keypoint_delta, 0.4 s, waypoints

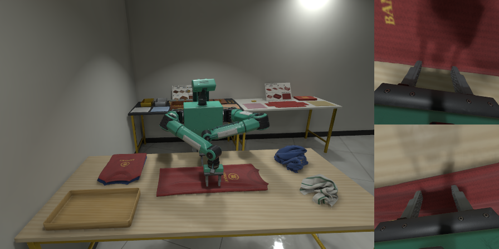R 130 746 986, 0 100 0, -100 0 0, 61. L 118 749 1219, 2 100 -1, -100 2 0, 61. Base. Camera 797, -1 35 94, 100 3 0

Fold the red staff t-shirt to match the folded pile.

R500522500501500499501500499 L500520500500501500500501500 B501500500
